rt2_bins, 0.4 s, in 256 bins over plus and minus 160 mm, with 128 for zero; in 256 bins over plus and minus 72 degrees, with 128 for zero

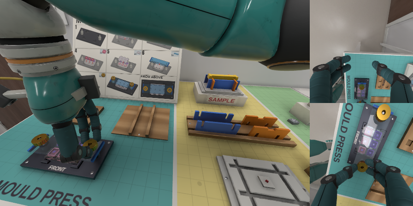R 356 80 50, 0 1 -100, 100 4 0, 16, tips 0 -17 145, 12 16 146, -12 17 146. L 451 367 139, 0 0 -100, 94 -35 0, 50, tips 0 34 146, 12 -33 146, -12 -32 146. Base. Head -12 34. Camera 194 -18 241, 81 -17 -57, -20 -98 0

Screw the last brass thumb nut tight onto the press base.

0 130 128 127 127 128 37 252 128 128 128 128 128 128 128 128 128 128 128 128 128 128 128 154 128 128 128 128 128 128 128 128 128 128 128 128 128 128
